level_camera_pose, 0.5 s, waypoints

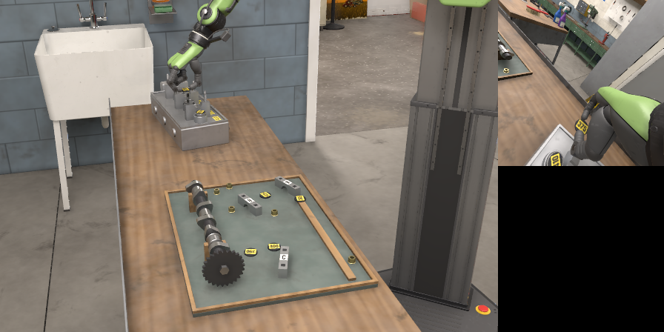R -190 531 1621, 0 100 -1, -84 0 -54, 13, tips 17 27 107, 17 65 108, 7 45 62, -10 42 56. Base. Camera 1562, -1 43 90, 100 1 0
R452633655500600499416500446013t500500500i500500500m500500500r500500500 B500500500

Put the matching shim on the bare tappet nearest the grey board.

R452633654500600500416500446000t500506497i501492498 B483501449
